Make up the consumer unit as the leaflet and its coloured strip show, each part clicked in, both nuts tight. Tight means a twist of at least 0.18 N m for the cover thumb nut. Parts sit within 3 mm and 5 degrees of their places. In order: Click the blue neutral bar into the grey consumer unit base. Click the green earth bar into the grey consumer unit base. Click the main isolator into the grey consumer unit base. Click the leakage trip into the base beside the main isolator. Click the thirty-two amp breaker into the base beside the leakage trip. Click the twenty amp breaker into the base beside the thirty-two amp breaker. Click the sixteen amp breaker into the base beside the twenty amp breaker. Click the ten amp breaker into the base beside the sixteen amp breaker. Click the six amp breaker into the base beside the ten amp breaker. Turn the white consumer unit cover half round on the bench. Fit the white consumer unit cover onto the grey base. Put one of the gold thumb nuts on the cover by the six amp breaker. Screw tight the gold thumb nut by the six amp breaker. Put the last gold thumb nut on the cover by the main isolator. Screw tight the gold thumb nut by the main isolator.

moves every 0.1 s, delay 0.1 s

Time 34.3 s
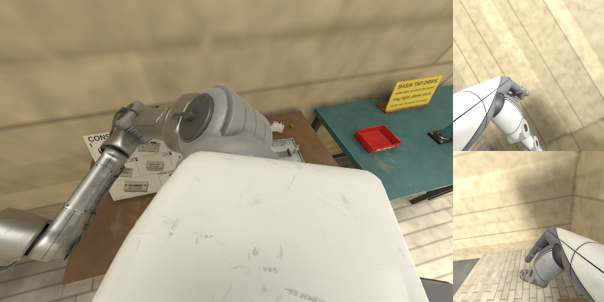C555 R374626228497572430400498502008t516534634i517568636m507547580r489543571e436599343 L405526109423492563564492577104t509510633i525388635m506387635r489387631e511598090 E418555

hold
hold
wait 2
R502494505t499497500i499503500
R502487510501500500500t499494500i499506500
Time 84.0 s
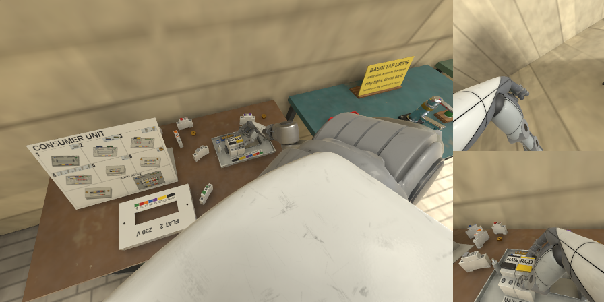C559 R517674372435574481473501596024t514523634i518576636m507549568r489546560e619600311 L349525199480492598598492519104t509510633i525388635m506387635r489387631e420597118 E457558

R501504499500500500500t502528492
R500503499t502529492
Rt502529492
Rt502529492
Rt502529492
Rt502529492
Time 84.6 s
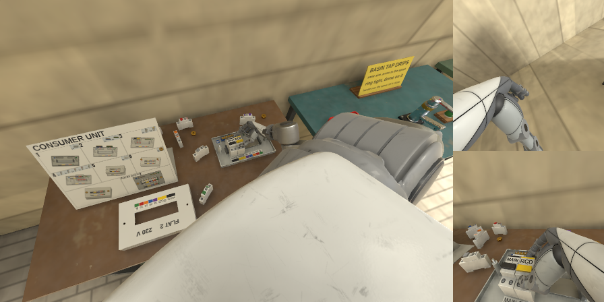C559 R517674371435574481473501596025t514522634i518577636m507549568r489546560e619600311 L349525199480492598598493519104t509510633i525388635m506387635r489387631e420597118 E457558

Rt502522495i502477493
Rt500507499i500492499
R500502500t500499500i500501500
hold
R500501499
Rt500499500i500501500
R500499500t499497500i500502500
R501496500t499494500i500506500m500499504r500499503
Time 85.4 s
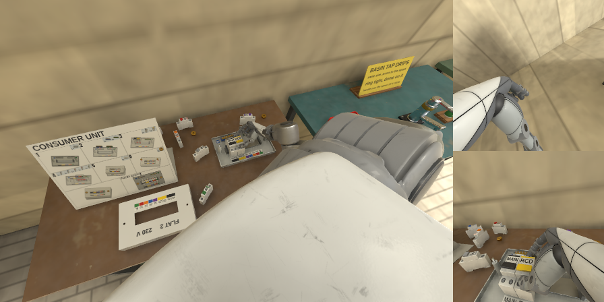C559 R517674371435574481473501596027t514520634i518579636m507549568r489546560e619600311 L349525199480492598598493519104t509510633i525388635m506387635r489387631e420597117 E457558

R503493501t499492500i499510500m500499506r500499506
R505487503501499499500t499491500i499511500m500500506r500499506
R506482505501497498500t499491500i499510500m500500506r500499506
R507481509502493495500t499493500i499507500m500499506r500499505
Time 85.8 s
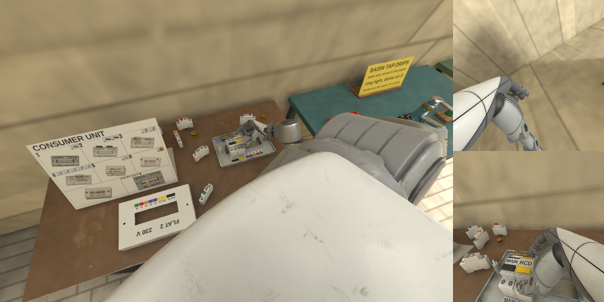C559 R519670372436575481472500596043t512510634i517591636m507548574r489545566e622593314 L349525199480492598598493519104t509510633i525388635m506387635r489387631e420597118 E457558

R507485512504488491500r500499504
R504490516506483487500
R503494519508480485500m499500501
R503496521510479484500
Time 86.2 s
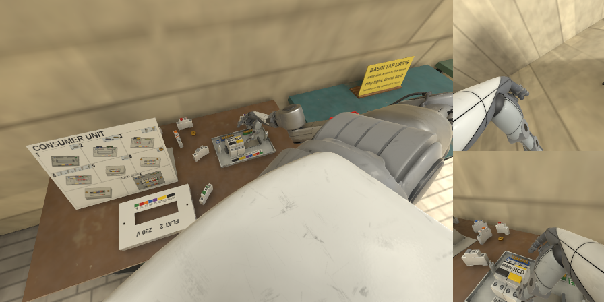C559 R521665376450583476456499590050t511505634i516596636m507547579r489544571e620580326 L349525199480492598598493519104t509510633i525388635m506387635r489387631e420597118 E457558

R504497520511478484500m500500501
R504497519513478485500
R504497518514478487500e482480523
R504498518515478488500e486488516
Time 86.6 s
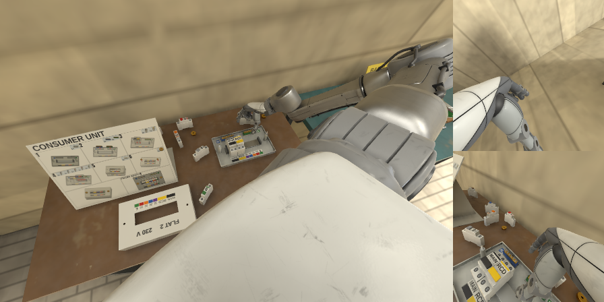C559 R524665385478595480430499571050t511505634i516596636m507547580r489544571e611564343 L349525199480492598598492519104t509510633i525388635m506387635r489387631e420597117 E457558

R505499517515478489500
R505498516516479491500
R505498516517479493500
R505499516518478494500
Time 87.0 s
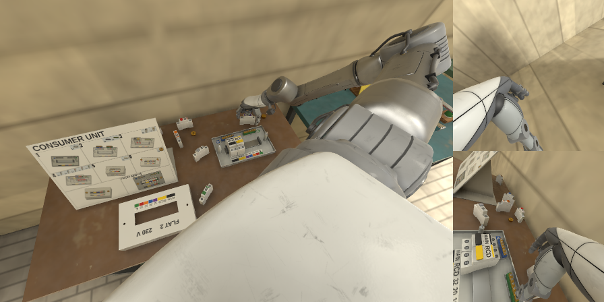C559 R527664395499600503408498540050t511505634i516596636m507547580r489544571e607562348 L349525199480492598598492519104t509510633i525388635m506387635r489387631e420597117 E457558

R506500516518478495500
R506500515517481497500
R505500512515484499500
R504500509511488500500
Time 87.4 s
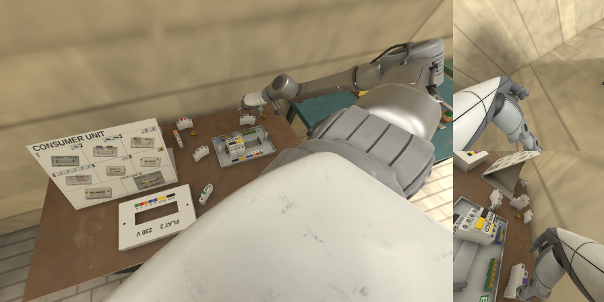C559 R529664402500596526401497512050t511505634i516596636m507547580r489544571e609568345 L349525199480492598598492519104t509510633i525388635m506387635r489387631e420597117 E457558

R503500506507492500500
R502500503504496500500
hold
hold
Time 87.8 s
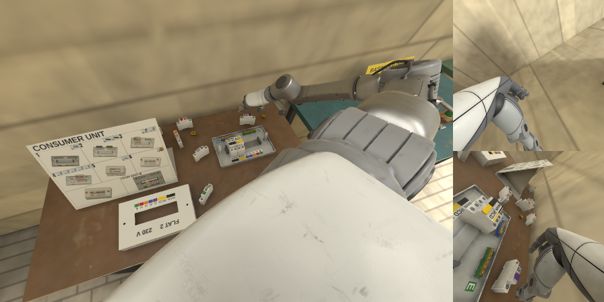C559 R530664406496593537400497498050t511505634i516596636m507547580r489544571e611575341 L349525199480492598598493519104t509510633i525388635m506387635r489387631e420597117 E457558

hold
R500506503t501504500i500499499
R499513506t501507500i500495499
R499520509t502510500i500492500
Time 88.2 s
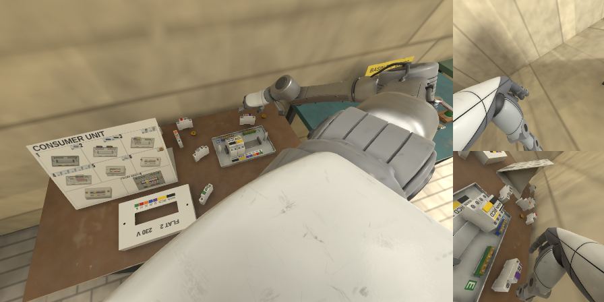C559 R530666407496593538400497498048t511507634i516595635m507547580r489544571e611576341 L349525199480492598598493519104t509510633i525388635m506387635r489387631e420597118 E457558

R499523511t502510500i500491500
R500520509t502510500i500490500
R500513505t501509500i500490500
R500506501t501507500i500490500
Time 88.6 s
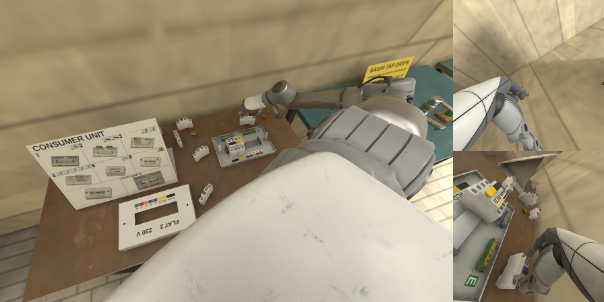C559 R529674411496593537400496498029t514520634i516583635m507547580r489544571e607585340 L349525199480492598598492519104t509510633i525388635m506387635r489387631e420597117 E457558

Rt499495500i500493500
Rt499501499i500496499m500500499r500500499
R501500500t500510498i501491498m500500497r500500497
Rt501517497i502489497m500500496
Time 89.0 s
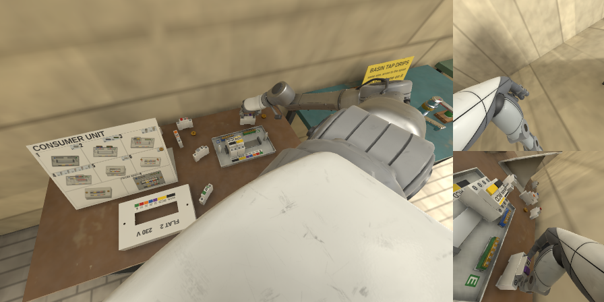C559 R529675411496593538400497498026t514520634i516577635m507547580r489544570e606587341 L349525199480492598598492519104t509510633i525388635m506387635r489387631e420597117 E457558

Rt501515498i502488498r500500497
Rt501518497i501484497m500500497r500500497
Rt501517497i501484497m500500497r500500497
Rt501517497m500500497r500500497
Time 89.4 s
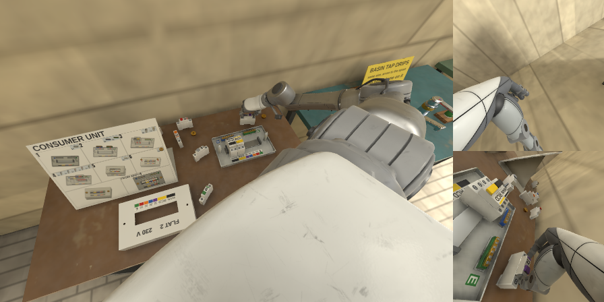C559 R529675411496593538400497498024t514522634i516577635m507547575r489544566e606587340 L349525199480492598598493519104t509510633i525388635m506387635r489387631e420597117 E457558

Rt501517497i502483496m500500497r500501497
Rt501517497m500500497r500501497
Rt501517497m500500497r500501497
Rt501517496m500500497
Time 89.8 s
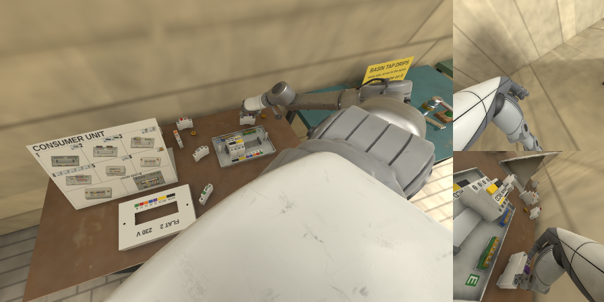C559 R529675411496593538400497498024t514522634i516577635m507547571r489545562e606587340 L349525199480492598598492519104t509510633i525388635m506387635r489387631e420597117 E457558

Rt501517496m500501498r500501499
R500499500t501520495i503480495
R500493500500501500500t502526493i504473492m500501499
R501485499t502527493m500501499r499501500
R506477494500504500500t502529492i504471491
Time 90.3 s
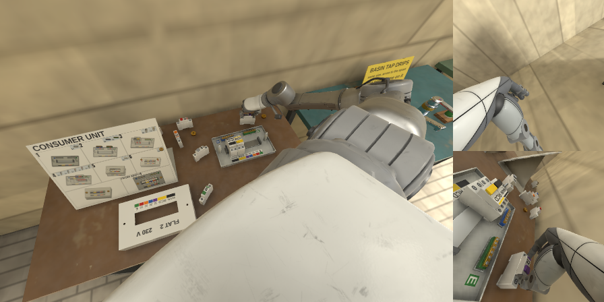C559 R529673411497593538400497499024t514523634i516577635m507548568r489546561e607584341 L349525199480492598598493519104t509510633i525388635m506387635r489387631e420597117 E457558

R511471488500509500500t502529492
R517469480500515500500t502529492
R523470473500520500500t503530492
R527471468500523500500t503530492
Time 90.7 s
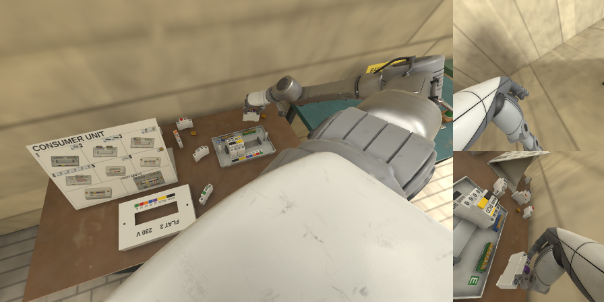C559 R534663406502593538401497513024t514522634i516577635m507549568r488547561e612569341 L349525199480492598598493519104t509510633i525388635m506387635r489387631e420597117 E457558

R527474466500525501500t503530492
R521478467500526501500t503530491e491443505
R514482470500527500500t503530491
R499489474500527500500t503529492
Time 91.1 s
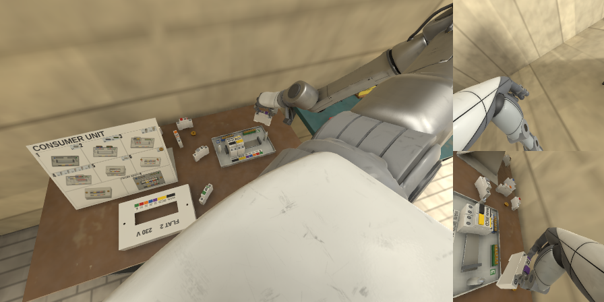C559 R545652392514593535412496548024t514523634i516577635m507549568r488547561e613541342 L349525199480492598598493519104t509510633i525388635m506387635r489387631e420597118 E457558

R483498476500527499500t502529492
R468505478500526499500t502529492
R458510478500526499500t503529492
R455511481500524499500t503529492
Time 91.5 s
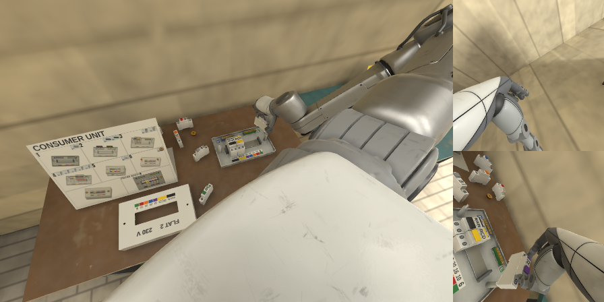C559 R540649381527593526439496579024t514523634i516577635m507549568r488547561e613551343 L349525199480492598598492519104t509510633i525388635m506387635r489387631e420597118 E457558

R457509483500520499500t503529492e465584509
R467506487500515499500t503529492
R477504492500510500500t503529492
R488502496t503529492
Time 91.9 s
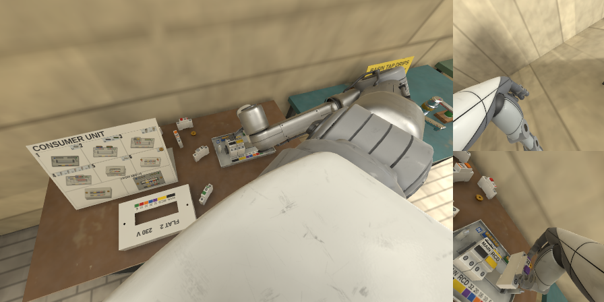C559 R525653373534593516465496594024t514523634i516577635m507549568r488547561e602585345 L349525199480492598598492519104t509510633i525388635m506387635r489387631e420597117 E457558

R496501498500501500500t503529492
R500500500t503529492
Rt503529492
Rt503529491
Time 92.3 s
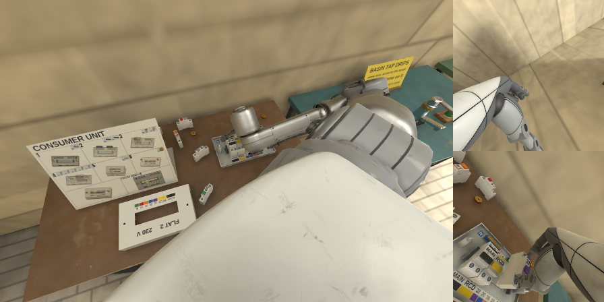C559 R521654372535593515470496595024t514523634i516577635m507549568r488547561e598590345 L349525199480492598598492519104t509510633i525388635m506387635r489387631e420597117 E457558

Rt503529491
Rt503529492
Rt502529492
Rt502529492
R502502500t503529492
R503505502500501499500t503529492
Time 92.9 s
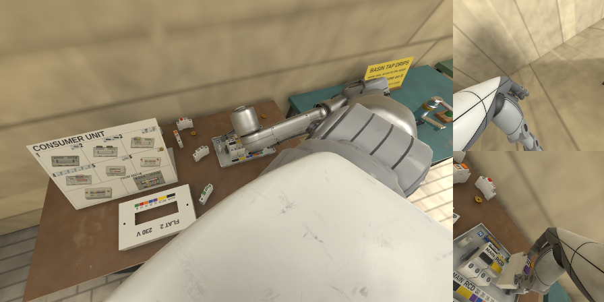C559 R522654373535593515469496595024t514523634i516577635m507549568r488547561e599590345 L349525199480492598598492519104t509510633i525388635m506387635r489387631e420597117 E457558

R504511503498501499500t503529492
R503518503497501499500t503529492
R501524504496501499500t503529492
R499528504495500499500t503529492
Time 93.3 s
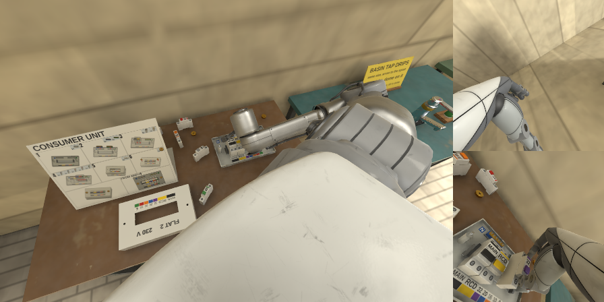C559 R523662374537592510471501596024t514523634i516577635m507549568r488547561e598593345 L349525199480492598598492519104t509510633i525388635m506387635r489387631e420597118 E457558

R499525502496499499500t503529492
R499519501498500499500t503529492e494507500
R499513500t503529492
R500509500t503529492
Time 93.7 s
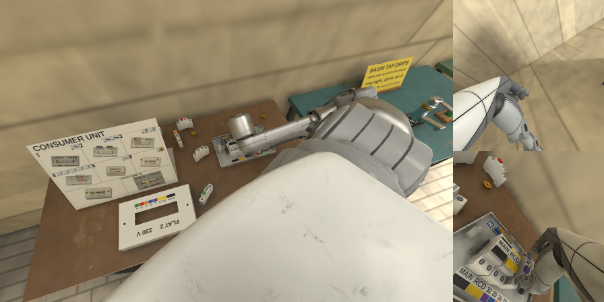C559 R522671375538592506471505596024t514523634i516577635m507549568r488547561e596597344 L349525199480492598598492519104t509510633i525388635m506387635r489387631e420597117 E457558

R501505499t503529492
R500503498t503529492
R500501497t503529492
R501500497t503529492
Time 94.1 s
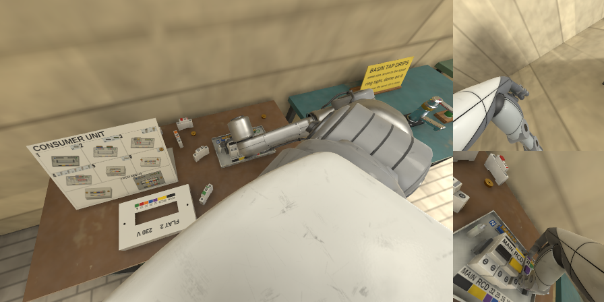C559 R522673374538592506471505596024t514523634i516577635m507549568r488547561e595598343 L349525199480492598598492519104t509510633i525388635m506387635r489387631e420597117 E457558

R501500497501500501500t503529492
R501500497t502529492
R501500497501500500500t502529492
R501500497502500500500t502529492
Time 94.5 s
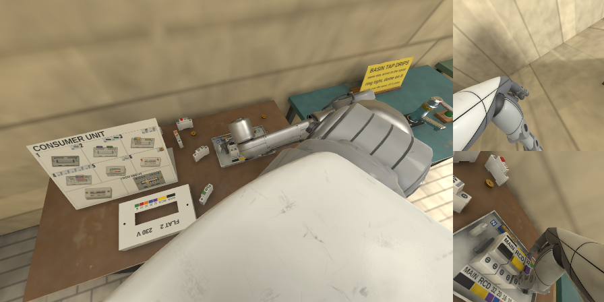C559 R522673373537592508471504596024t514523634i516577635m507549568r488547561e595599343 L349525199480492598598492519104t509510633i525388635m506387635r489387631e420597117 E457558

R501501496503500501500t502529492
R501501496504500502500t502529492
R501501496503500501500t502529492
R501501497502500501500t502529492
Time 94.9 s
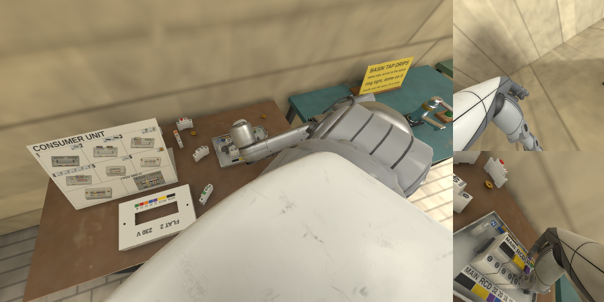C559 R522674372536593513471498596024t514523634i516577635m507549568r488547561e596600341 L349525199480492598598493519104t509510633i525388635m506387635r489387631e420597117 E457558

Rt502529492
R500500499500500500500t502529492
Rt502529492
Rt502529492
R500501499t502529492
R500503499t502529492
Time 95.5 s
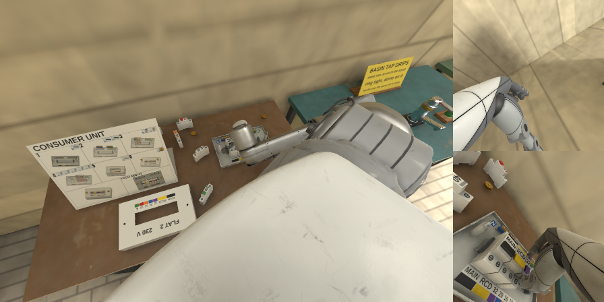C559 R522674372535592514470497595024t514523634i516577635m507549568r488547561e596600340 L349525199480492598598492519104t509510633i525388635m506387635r489387631e420597118 E457558

R500506499t502529492
R500510500t502529492
R500513500t502529492
R501514500t502528492
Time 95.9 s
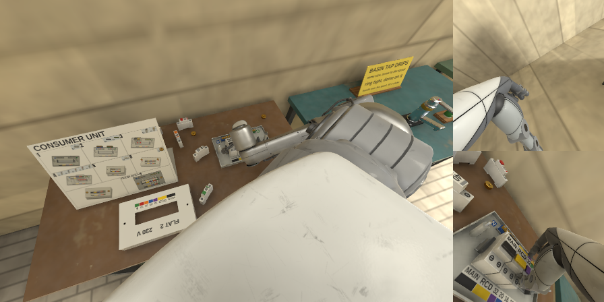C559 R522675373535592515470496595024t514523634i516577635m507549568r488547561e596601341 L349525199480492598598492519104t509510633i525388635m506387635r489387631e420597118 E457558

R501513499t503529492i505471491
R501509499t503529492
R501505499t503529492
R501505499t502529492
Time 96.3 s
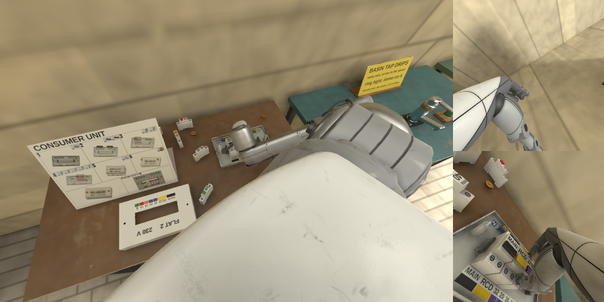C559 R522675373535592515470496595024t514523634i516577635m507549568r488547561e596602341 L349525199480492598598492519104t509510633i525388635m506387635r489387631e420597118 E457558

Rt503529492
Rt503529492
Rt503529492
Rt503529492
R500504499t503529492
R500503499500500500500t503529492
Rt503529492
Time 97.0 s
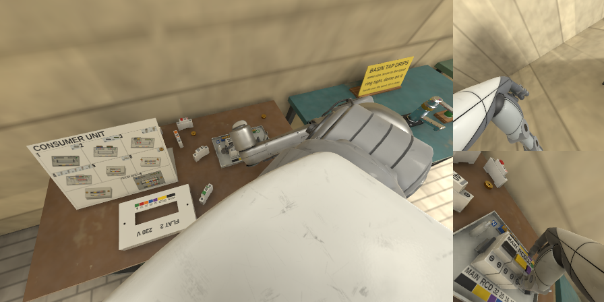C559 R522675373535592515471496596024t514522634i517576635m507549568r488547561e596602340 L349525199480492598598492519104t509510633i525388635m506387635r489387631e420597118 E457558

Rt503529492
Rt503529492
Rt503529492
Rt502522495i503478494
Rt501508499i501492499
R500502500t500499500i500501500
hold
R500501500t500499500
Ri501500500
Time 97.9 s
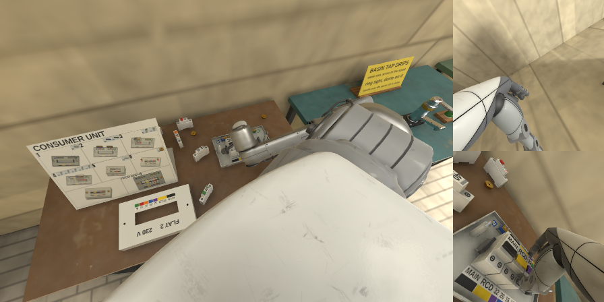C559 R522675373535592515471496596027t514520634i516579635m507549568r488547561e596602340 L349525199480492598598492519104t509510633i525388635m506387635r489387631e420597118 E457558

R501499500t499497500i500502500
R500496499t499494500i500506500m500499504r500499503
R499491499t499492500i500510500m500499506r500499505e499495505
R495484499500499500500t499491500i500511500m500500506r501499506
R491478499500496499500t499491500i500510500m500500507r501499505
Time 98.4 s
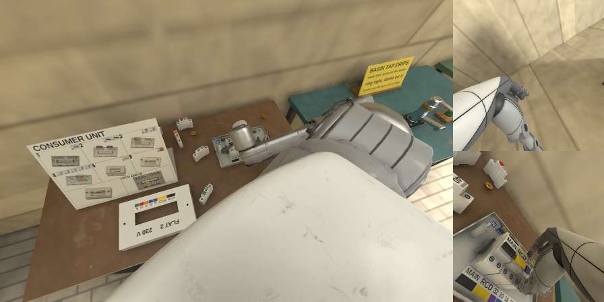C559 R522673372535592515471496596036t513515634i517586636m507548571r488546564e596601341 L349525199480492598598492519104t509510633i525388635m506387635r489387631e420597118 E457558

R484477500501490498500t499493500i500507500m500500506r500498505
R476478500501484498500m500499504
R467482501501478497500r500499502
R462487502502473497500m500500501
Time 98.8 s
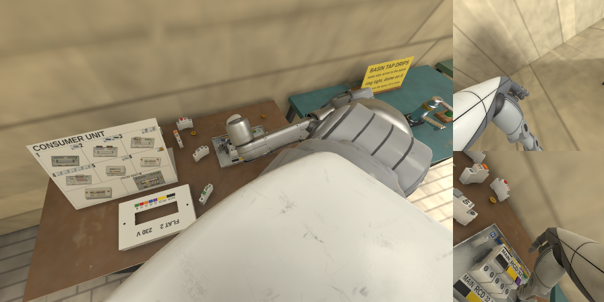C559 R514663372535591521457496590050t511505634i517596636m507547579r489544570e594597345 L349525199480492598598492519104t509510633i525388635m506387635r489387631e420597118 E457558

R460490503502471497500e486488517
R460491503502471498500e486487517
R460494503503470498500e487489515
R460497502503470498500e487491513
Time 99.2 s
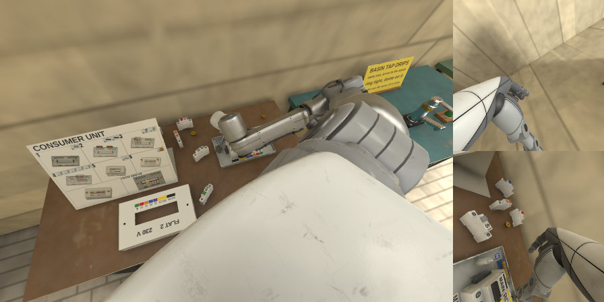C559 R495658374526588539421496561051t511505634i517596636m507547580r489543571e586592354 L349525199480492598598492519104t509510633i525388635m506387635r489387631e420597117 E457558

R460499503503470499500e486491512
R459500503503470500500e486491512
R460500503503470500500e484491512
R460500504503470500500e483490513
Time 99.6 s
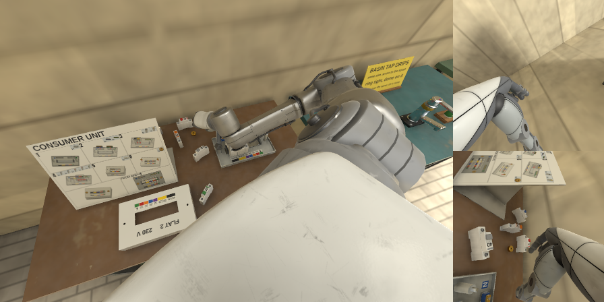C559 R478657376511586551403497525051t511505634i517596636m507547580r489543571e581590358 L349525199480492598598492519104t509510633i525388635m506387635r489387631e420597117 E457558

R460500504503470501500e481490513
R460501504503470501500e479490513
R460501505503470502500e475489514
R461502506503470502500e471487515
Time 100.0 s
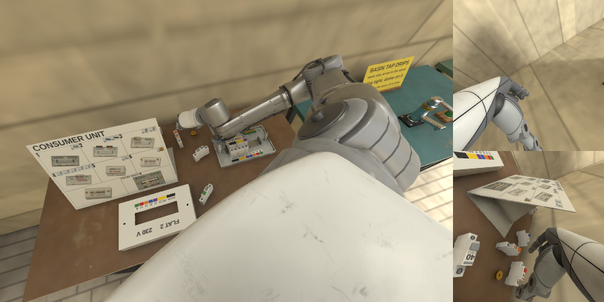C559 R459657377487582555402498481051t511505634i517596636m507547580r489543571e572585363 L349525199480492598598492519104t509510633i525388635m506387635r489387631e420597117 E457558

R462505506503470502500e466488514
R461508505503471503500e460489513
R461511506503471503500
R463514506502470503500
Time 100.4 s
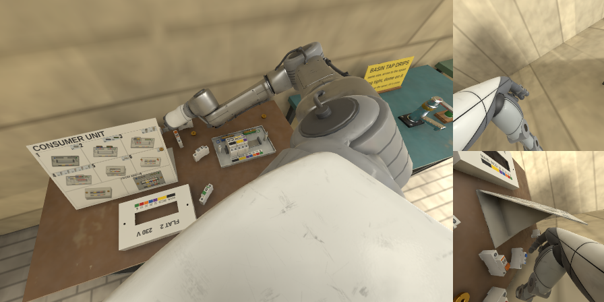C559 R439660380458578546423497436051t511505634i517596636m507547580r489543571e551580371 L349525199480492598598492519104t509510633i525388635m506387635r489387631e420597117 E457558

R466513506501473503500
R470511506501477503500
R478508504501483502500
R487505502501489501500
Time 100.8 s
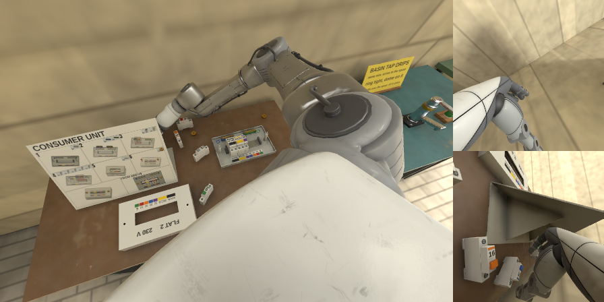C559 R425665381441575530450496413051t511505634i517596636m507547580r489543571e535580371 L349525199480492598598492519104t509510633i525388635m506387635r489387631e420597117 E457558

R495502500
R500500500500499500500
hold
hold
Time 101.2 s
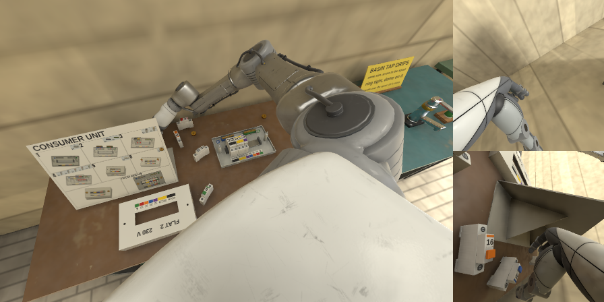C559 R421666382438574525460497409051t511505634i517596636m507547580r489543571e528581370 L349525199480492598598492519104t509510633i525388635m506387635r489387631e420597117 E457558

hold
R496505501500499500500t500501500i499499500
R492510503t501504500i500495500
R487516505500499500500t501508500i500492500
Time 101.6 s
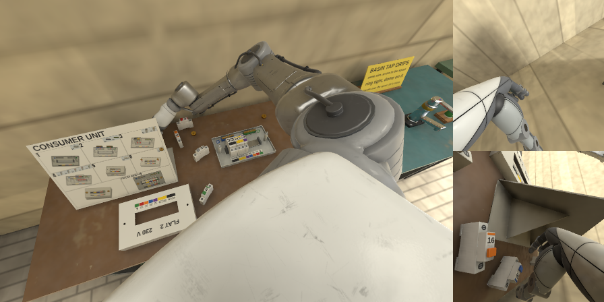C559 R419668382438574524460497408050t511506634i516596636m507547580r489543571e526582370 L349525199480492598598492519104t509510633i525388635m506387635r489387631e420597117 E457558

R485519506t502510500i500490500
R487516505t502511500i500490500
R492510503501500500500t502510500i500490500
R497505501t501508500i500489500
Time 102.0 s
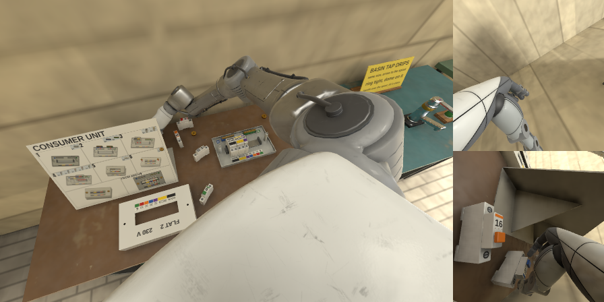C559 R414675385437574523461496408031t513518634i516583636m507547580r489543571e517589365 L349525199480492598598492519104t509510633i525388635m506387635r489387631e421597117 E457558

Rt501507500i500495500
Rt499498500i500497499
Rt500505499i501491498m500500498r500500499
Rt500511497i502484496m500500496r500500497
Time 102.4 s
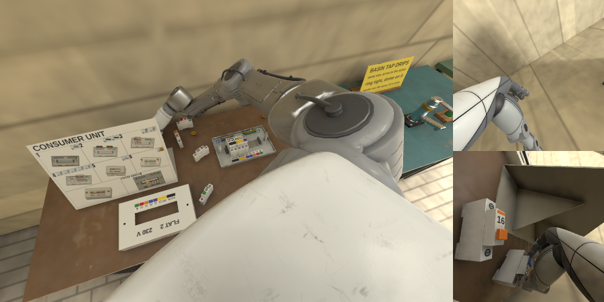C559 R413676385437574524461497408026t514520634i516578635m507547580r489543571e515590364 L349525199480492598598492519104t509510633i525388635m506387635r489387631e420597117 E457558

Rt501516497i502484497
Rt501518496i502483496m500500497r500500497
Rt501518497m500500497r500500497
Rt501518497m500500497r500500497
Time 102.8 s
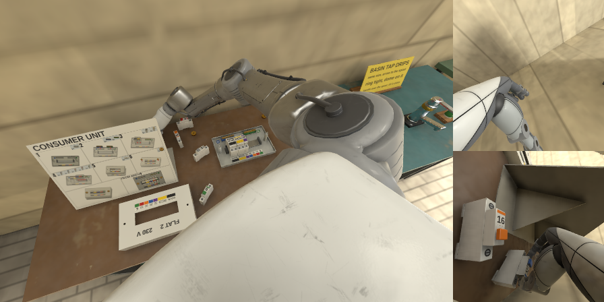C559 R413676385438574524461497408025t514521634i517576635m507547575r489543567e515590364 L349525199480492598598492519104t509510633i525388635m506387635r489387631e420597117 E457558

Rt501518497m500500497r500501497
Rt501518496m500500497r500501497
Rt501518496m500500497r500501497
Rt501518496m500500497
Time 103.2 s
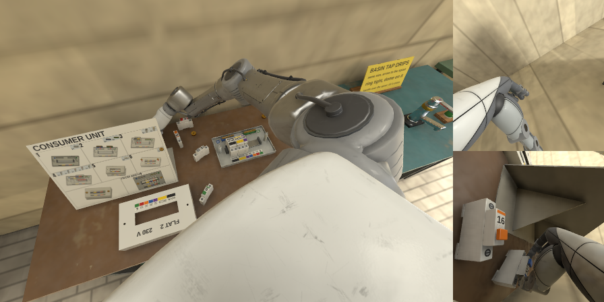C559 R413676385437574524461497408025t514521634i517576635m507547571r489544563e515590364 L349525199480492598598492519104t509510633i525388635m506387635r489387631e420597117 E457558

Rt501517497m500501497r500501498
R501498500t501521496i502481495
R502492500t502528493i503474492r500502499
R503485500t503529493i504473492
